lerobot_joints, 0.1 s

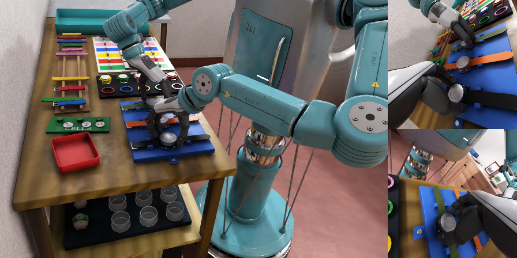R joints 59 39 -65 99 95 -79 -70, 397 -118 839, 0 0 -100, -49 87 0, 52, tips 15 13 124, 24 80 125, 6 80 125. L joints 63 39 -78 113 54 -54 13, 436 57 837, 0 0 -100, -50 87 0, 52, tips 15 -13 124, 24 -80 125, 6 -80 125. Torso joints 287. Base. Camera 735 593 1297, -47 -67 -57, -86 51 11
{"right_j1.pos": 58.8, "right_j2.pos": 38.6, "right_j3.pos": -64.8, "right_j4.pos": 98.8, "right_j5.pos": 94.9, "right_j6.pos": -78.6, "right_j7.pos": -69.7, "right_grip.pos": 54, "right_thumb_x.pos": 15.2, "right_thumb_y.pos": 13.1, "right_thumb_z.pos": 124.3, "right_index_x.pos": 24.0, "right_index_y.pos": 80.0, "right_index_z.pos": 125.2, "right_middle_x.pos": 6.3, "right_middle_y.pos": 80.4, "right_middle_z.pos": 125.3, "left_j1.pos": 63.1, "left_j2.pos": 39.1, "left_j3.pos": -77.9, "left_j4.pos": 112.6, "left_j5.pos": 53.5, "left_j6.pos": -53.9, "left_j7.pos": 13.0, "left_grip.pos": 54, "left_thumb_x.pos": 15.0, "left_thumb_y.pos": -13.2, "left_thumb_z.pos": 124.3, "left_index_x.pos": 24.0, "left_index_y.pos": -80.0, "left_index_z.pos": 124.9, "left_middle_x.pos": 6.1, "left_middle_y.pos": -80.2, "left_middle_z.pos": 125.2, "t1.pos": 286.7, "forward.pos": 0.0, "left.pos": 0.0, "turn_left.pos": 0.0}

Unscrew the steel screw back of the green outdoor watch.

{"right_j1.pos": 58.0, "right_j2.pos": 39.7, "right_j3.pos": -64.3, "right_j4.pos": 100.2, "right_j5.pos": 93.9, "right_j6.pos": -76.6, "right_j7.pos": -66.5, "right_grip.pos": 54, "right_thumb_x.pos": 15.0, "right_thumb_y.pos": 12.8, "right_thumb_z.pos": 124.3, "right_index_x.pos": 24.0, "right_index_y.pos": 80.3, "right_index_z.pos": 125.2, "right_middle_x.pos": 6.3, "right_middle_y.pos": 80.6, "right_middle_z.pos": 125.2, "left_j1.pos": 63.9, "left_j2.pos": 39.3, "left_j3.pos": -78.5, "left_j4.pos": 111.7, "left_j5.pos": 56.7, "left_j6.pos": -52.3, "left_j7.pos": 7.9, "left_grip.pos": 55, "left_thumb_x.pos": 15.2, "left_thumb_y.pos": -12.4, "left_thumb_z.pos": 124.2, "left_index_x.pos": 23.9, "left_index_y.pos": -80.3, "left_index_z.pos": 124.9, "left_middle_x.pos": 6.1, "left_middle_y.pos": -80.6, "left_middle_z.pos": 125.1, "t1.pos": 286.7, "forward.pos": 0.0, "left.pos": 0.0, "turn_left.pos": 0.0}
